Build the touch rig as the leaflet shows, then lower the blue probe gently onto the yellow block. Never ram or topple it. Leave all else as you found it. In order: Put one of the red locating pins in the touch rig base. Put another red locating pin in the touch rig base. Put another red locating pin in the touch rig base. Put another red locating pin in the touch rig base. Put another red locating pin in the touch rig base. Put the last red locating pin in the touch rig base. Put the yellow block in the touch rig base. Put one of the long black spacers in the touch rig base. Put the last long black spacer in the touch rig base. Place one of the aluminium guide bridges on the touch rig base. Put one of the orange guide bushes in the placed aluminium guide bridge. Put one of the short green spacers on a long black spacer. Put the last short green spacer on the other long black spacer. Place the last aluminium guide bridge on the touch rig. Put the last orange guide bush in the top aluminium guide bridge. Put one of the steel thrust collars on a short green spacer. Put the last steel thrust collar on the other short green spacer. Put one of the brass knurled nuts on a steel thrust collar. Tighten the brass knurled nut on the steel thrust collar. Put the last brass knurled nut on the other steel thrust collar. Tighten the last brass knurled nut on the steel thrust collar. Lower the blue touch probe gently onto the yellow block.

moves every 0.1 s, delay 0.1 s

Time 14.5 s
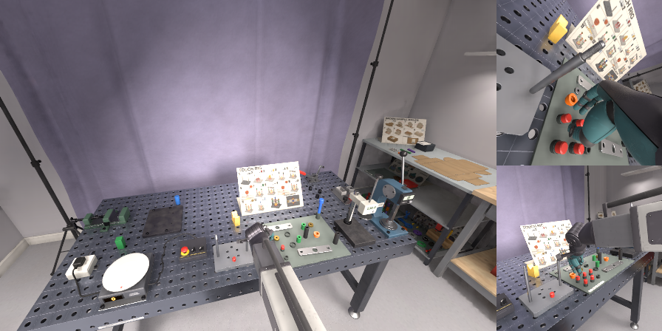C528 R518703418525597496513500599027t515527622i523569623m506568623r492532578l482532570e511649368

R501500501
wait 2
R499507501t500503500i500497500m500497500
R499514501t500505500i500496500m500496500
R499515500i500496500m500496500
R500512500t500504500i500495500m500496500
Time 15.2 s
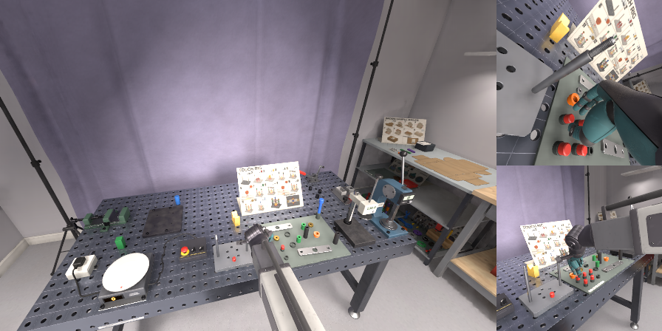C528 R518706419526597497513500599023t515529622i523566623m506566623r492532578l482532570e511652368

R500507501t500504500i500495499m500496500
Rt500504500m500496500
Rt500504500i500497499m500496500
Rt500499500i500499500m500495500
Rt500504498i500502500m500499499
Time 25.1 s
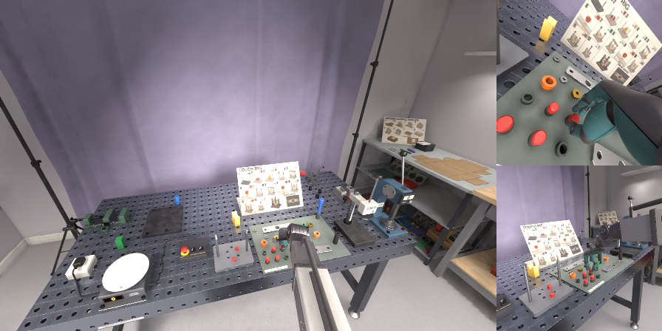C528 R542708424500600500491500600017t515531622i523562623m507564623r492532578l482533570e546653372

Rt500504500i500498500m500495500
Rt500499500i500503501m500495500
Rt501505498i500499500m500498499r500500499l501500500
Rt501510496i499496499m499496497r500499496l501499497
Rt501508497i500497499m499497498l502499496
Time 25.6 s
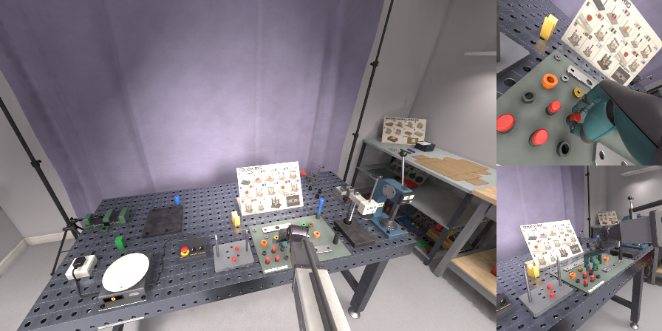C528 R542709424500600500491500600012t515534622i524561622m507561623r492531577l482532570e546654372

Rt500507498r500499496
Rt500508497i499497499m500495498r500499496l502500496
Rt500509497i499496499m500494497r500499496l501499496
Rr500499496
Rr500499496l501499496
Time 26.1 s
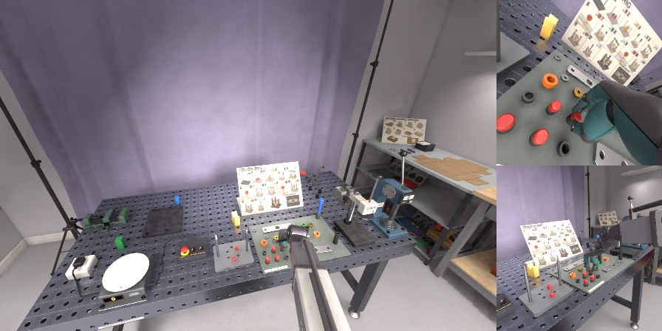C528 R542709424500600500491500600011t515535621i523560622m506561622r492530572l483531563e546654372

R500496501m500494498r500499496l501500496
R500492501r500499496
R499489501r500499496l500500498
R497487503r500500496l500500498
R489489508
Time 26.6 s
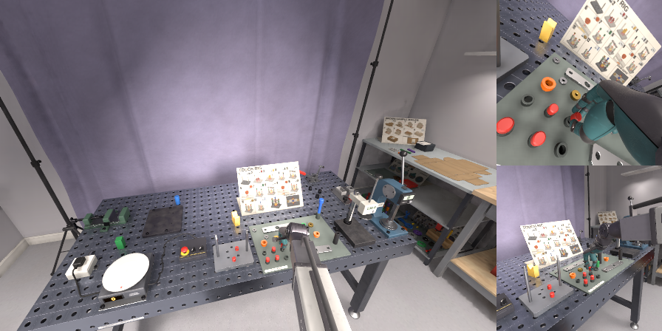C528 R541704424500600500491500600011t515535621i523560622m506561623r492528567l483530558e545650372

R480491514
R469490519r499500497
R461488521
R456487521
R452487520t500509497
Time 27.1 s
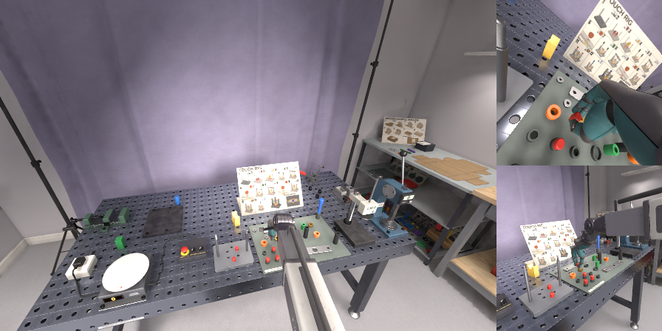C528 R526699433500600500491500600011t515535621i523560622m506561623r492528565l483531557e535647379

R450489517
R449490513
R449492508t500511496i499495499m500493497
R448496503t500513496i499494499m500492497
R449502495t500513495m499491496
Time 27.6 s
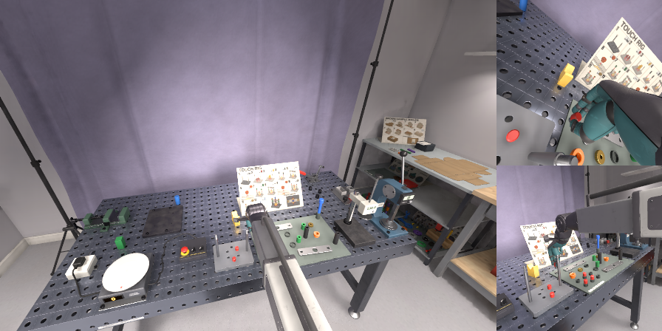C528 R497693440500600500491500600011t515535621i523560622m507561623r492528564l483531557e511642388

R453509487
R464517478
R477521474
R489519477
R496515483
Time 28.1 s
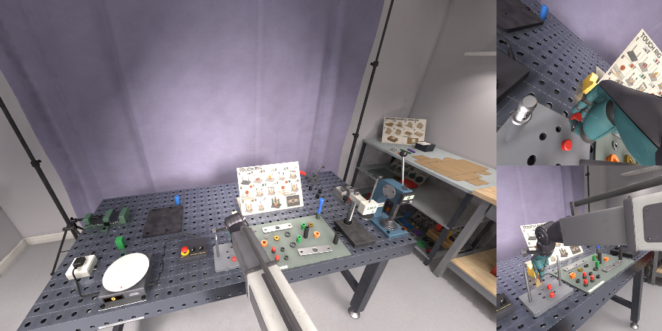C528 R477701430500600500491500600010t515535621i523559622m506560622r492528564l483531557e493647380

R500508491
hold
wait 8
R501500500
hold
hold
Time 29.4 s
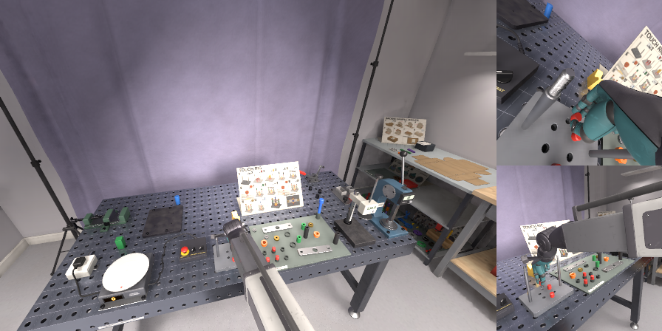C528 R477704426500600500491500600010t514535621i523559622m506560622r492528564l483531557e492650376

hold
R501502501
R500504501501499501500
R500504500502499501500
R501504500
R501505501
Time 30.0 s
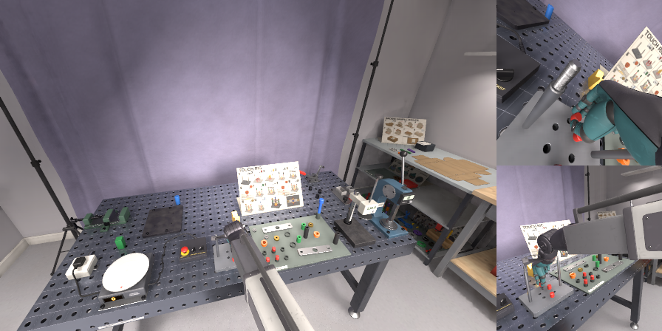C528 R476706426499600502490498599010t514535621i523559622m506560622r492528564l483531557e492652375

R501507501
R501509500
R501509500
hold
R501501500
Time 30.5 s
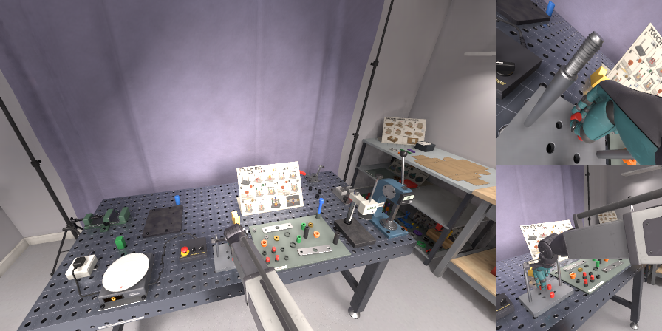C528 R476710426499600502490498599010t515535621i523559622m506560622r492528564l483531557e492656375

hold
hold
Rt500506498i499497499m500496498r500500499
R501499501t500499500i500499500m501500500r500500499l500500499
Ri500501500m500501500r499500500l499500500
Rr499500500l500500501
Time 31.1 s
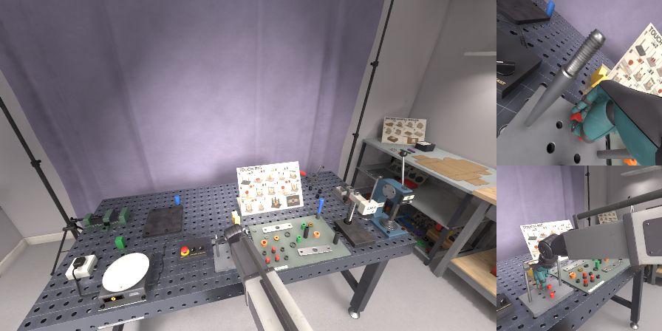C528 R476709426499600502490498599012t514533622i523559622m506561623r492528564l483530556e492655375

Rt500500499i500502501m499501500r500500501l500500501
Rt500499500m500501500r501500500
Rt500495500i500507501m500505500l501500501
Rt500498500i500503500m500502500r500500503l501500504
Rt500496500i500505500m500505500r499501505
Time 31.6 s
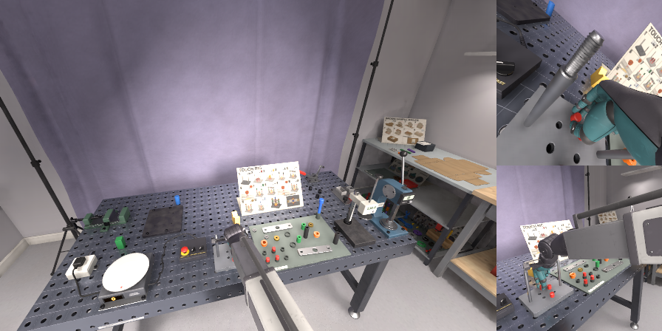C528 R477709426499600502490498599016t514532621i524563623m506564623r492528565l482530557e492655375

R501498500t501497501i500503500r499501506l500501509
R501491500m501503500l500501506
R501484503r500501503
R504477514500494498500t500499500r500501503l500501502
R510473525500487496500r500501503l500501502
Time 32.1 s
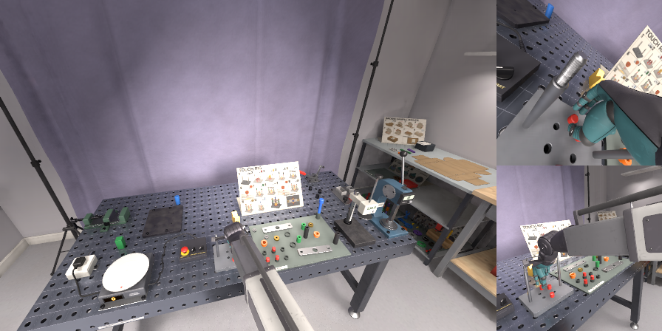C528 R477704427500600502489498599026t515527622i524568623m506569623r491530573l482531565e493650377

R524475530501484495500r500501503l500501502
R537481527501483495500r500501503l500501502
R546490518501483495500l500501505
R552496509502482495500
R553502498503482495500l500500503
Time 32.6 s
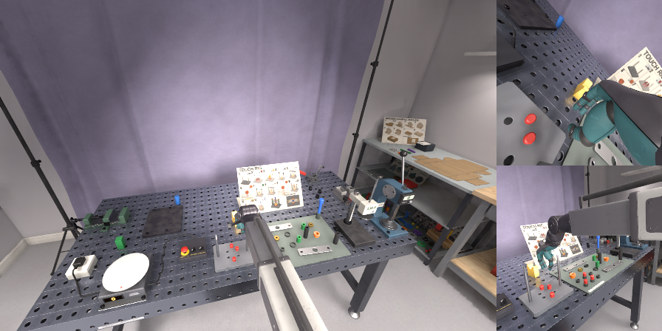C528 R492694439508600504462499592027t515527622i524568623m506569623r491531577l482532568e507643389

R552506490503482495500
R549510481503482495500
R544512475503483495500
R538513471503484495500
R532512470503485496500
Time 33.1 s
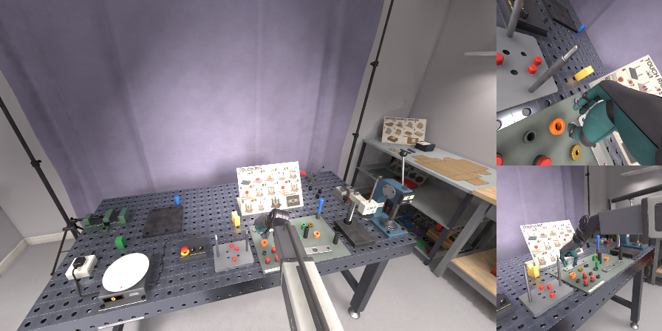C528 R519698432514598514433499574027t515527622i524568623m506569623r491531578l482532570e534646382

R523509475502490497500
R515507483500495498500
R507504492
hold
R501500500500500500500
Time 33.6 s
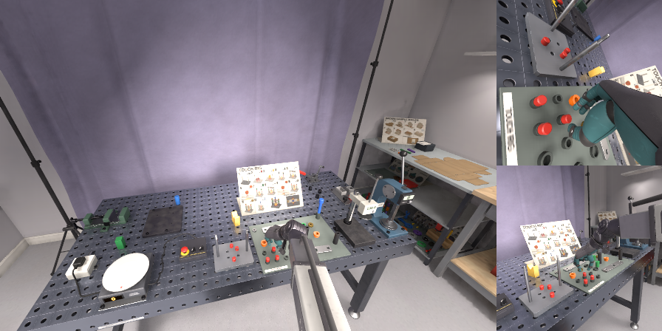C528 R530703421516597520422500563027t515527622i524568623m506569623r491531578l482532570e544649372

hold
R500500501
hold
hold
hold
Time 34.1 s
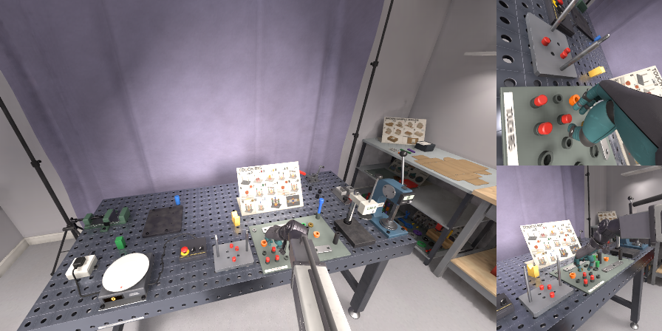C528 R530703421516597520422500563027t515527622i524568623m506569623r491531578l482532570e544649372

R500508500t500504500i500495500m500497500
R500515501t500505500i500493499m500495500
R500515501t500505500i500493499
R500513500t500505500i500495499m500495500
R500507500t500504500m500495500
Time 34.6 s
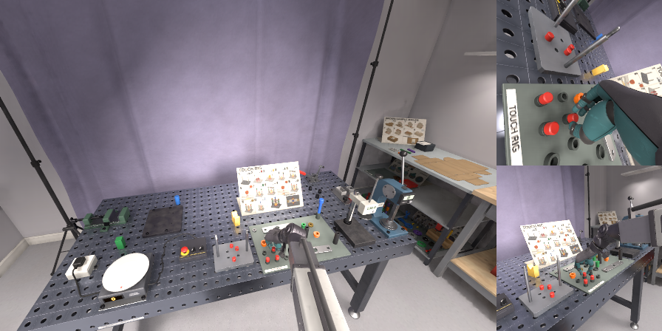C528 R530709421516597520422500563016t515532622i524561622m506564623r491531578l482532570e544654372

Rt500505500m500495500
Rt500499500i500504501m500495500
Rt500503499i500502501m500499500
R501501501t501510497i499499500m500496498r500499497l501500499
Rt501514495i499495499m499495497r500499496l501499496
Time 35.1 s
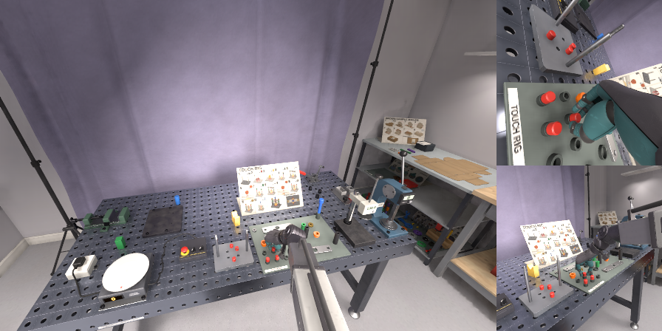C528 R530709421516597520422500563013t515533622i524562623m507560623r491531578l482532570e544655372

Rt501508497i500498499m500496498l502499496
Rt500509497i500497499m499494498r500499496l502499496
Rt500510497i500496499m500493497r500499496l502500496
Rt500511496i499495499m499492497r500499496l501499496
Rr500499496l501499496
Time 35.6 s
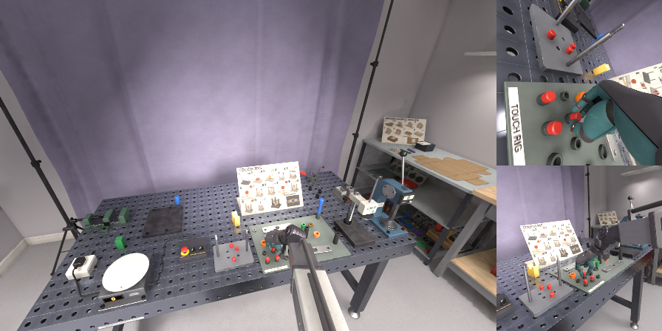C528 R530709421516597520422500563011t516535622i524561622m506560623r492530572l484531563e544655372

Rr500499496l500499496
Rr500499496
R499501501r500499496
Rr500499496l500501498
R500500501t500513496r500500496
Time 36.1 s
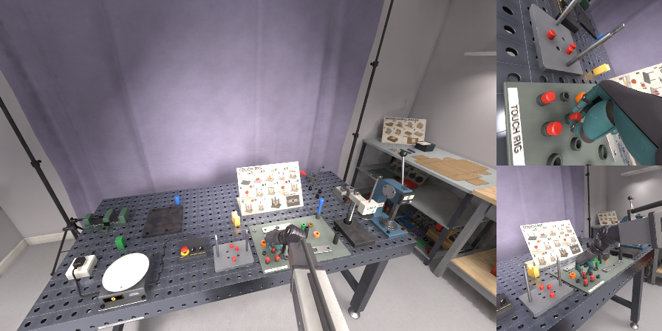C528 R530709421516597520422500563011t515534622i523560622m505559623r492528568l483530559e544655372

Rt501515495i499496499m500492497
Ri499495499r500500497
R500499501t501516494m500491496r500500497l501500500
R500495501i499494499
R500490501r500501498
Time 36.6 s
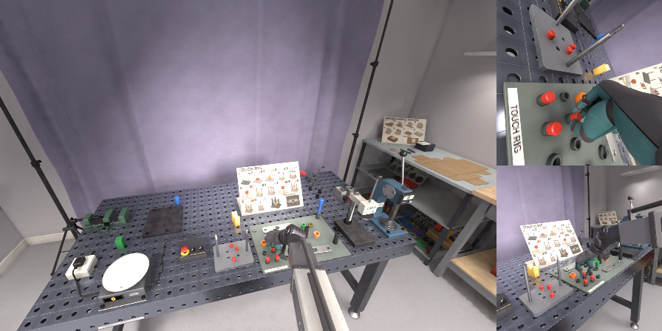C528 R530709421516597520422500563010t515535622i523560622m506560623r492528565l483531557e544655372

R499487500
R494486497500498500500
R487486492500496500500
R478486485500492500500
R469487478500488500500
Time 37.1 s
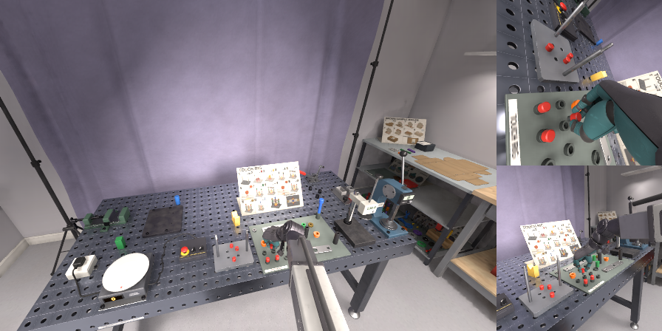C528 R525701418515597521419500559010t515535622i523560622m506560623r492529564l483531556e542649370

R463491473499485500500
R459497471499482501500
R456503476500483501500
R454509487500486501500
R455512502499491501500
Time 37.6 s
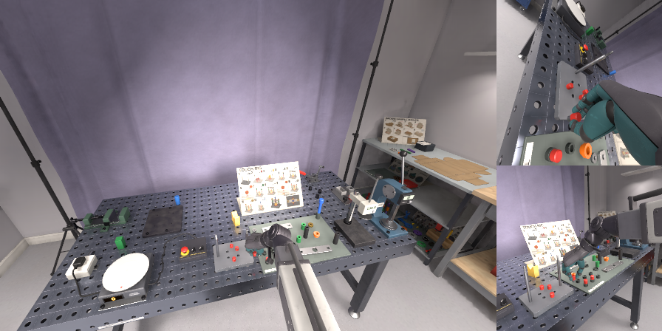C528 R503699405509596525406500533010t515535622i523560622m506560623r492529564l483531556e530646362

R461512517t500516494m500490496
R471509523
R481506522
R490503515
hold
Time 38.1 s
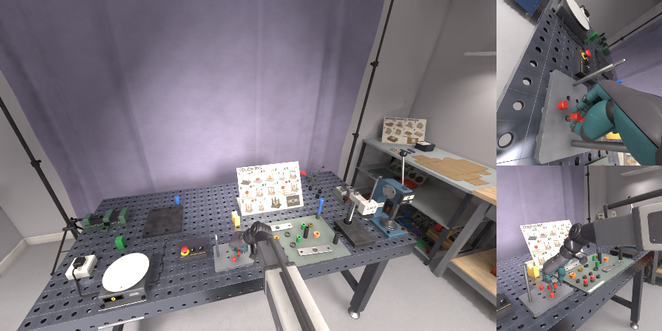C528 R486704413507597524404500528010t515535622i523560622m506560623r492529564l483531556e515650371

R500500502
hold
hold
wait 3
R501504501
R501507501501499501500
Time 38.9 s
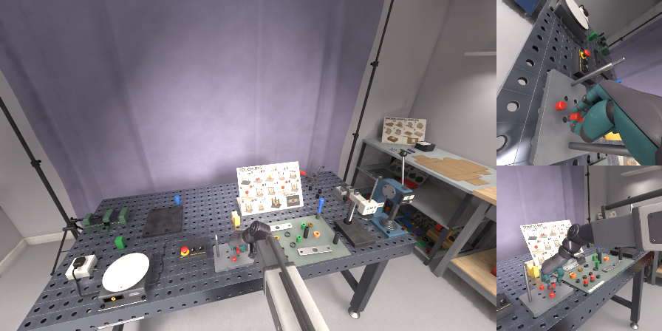C528 R486705414507597525404500528010t515535622i523560622m506560623r492529564l483531556e515651373

R501509501
R501509500500500500500t500516494m500489495
R501508500
R501508501
R501506501
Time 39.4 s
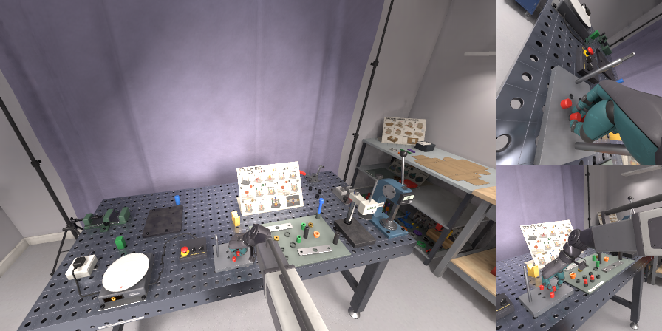C528 R486709414506597525404499528010t515535622i523560622m507560623r492529564l483531556e515655373

hold
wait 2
Rt500508497i500498499m499494497r500500499
R500499501t501500500i500501500m500501500r500500499
Rt500499500r499500500
R501500500r499500500
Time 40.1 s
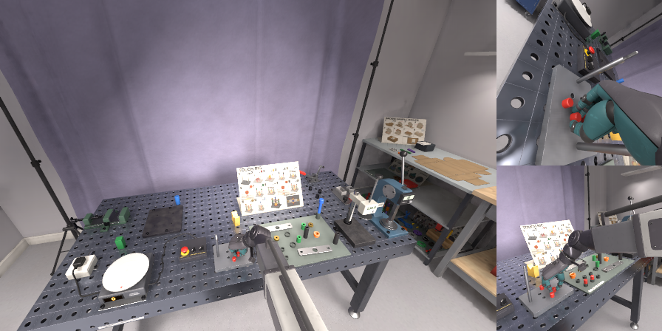C528 R486710414506597525404499528013t515533622i523561623m507561623r492529564l483531556e515656373

R501500500t499500500i500501500m500501500r500500499
Rt500499500m500501500r500500499
Rt500495499i500505500m500505499r501500500l500500501
Rt500498499i500502500m500503499r500500503l500500502
Rt500496500i500505500m500505500l499501504
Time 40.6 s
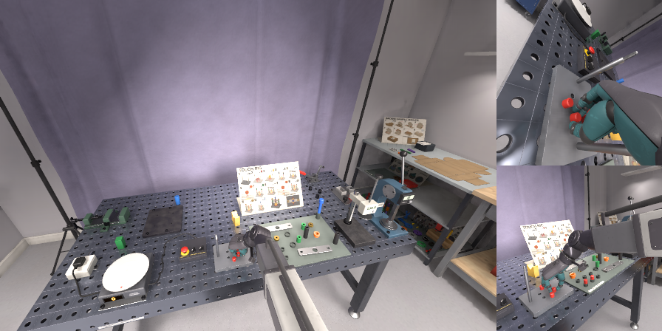C528 R486710414506597525404499528020t515530622i523564623m507565623r493529565l483531557e515656373

R501497501t500497500i500504500m500504500r499500503l500500505
R501491501r499502506l500501509
R501485498499502500500r499502506l500500505
R503479489497508501500m499500500r499502505
R508476480495513502500r500501503l500500502
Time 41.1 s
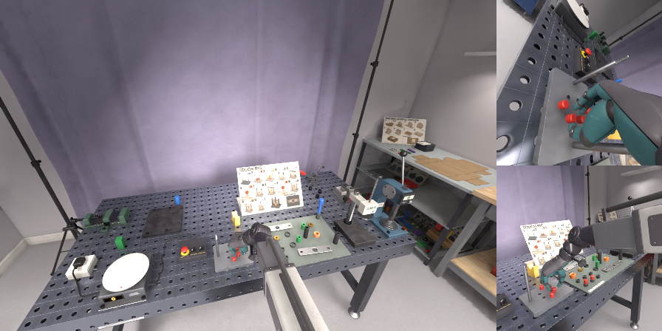C528 R486703412507597523406499533027t515527622i523568623m507569623r492531574l482531565e515650370

R517479476494516502500r500501503l500501502
R525486478494517502500l500501502
R531497485494516503500r500500502l500501505
R536504493495516503500
R539509500495517503500l500501502
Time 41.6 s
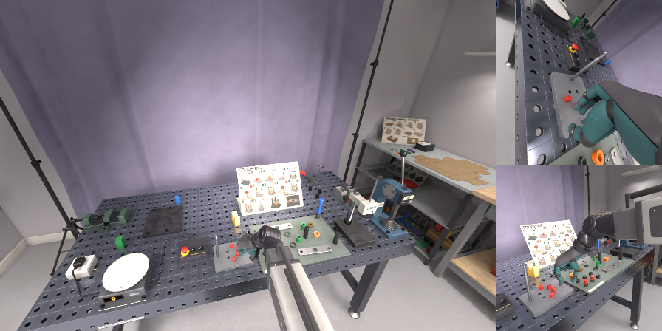C528 R498698402507599512418499558027t515527622i523568623m506568623r492531577l482532569e522644359

R538511504495517504500l500500501
R537510509495516504500
R534507512495515503500l500500501
R527504512497512502500
R519502509498509502500
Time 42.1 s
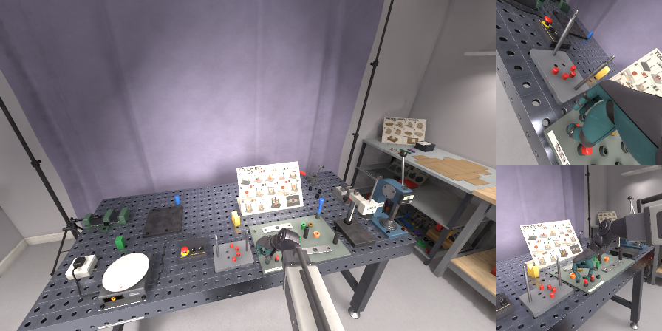C528 R519702405501600501441500580027t515527622i523568623m506568623r492531578l482532570e538648360

R510501505
hold
R500500501
hold
hold
R500507501t500501500m500498500
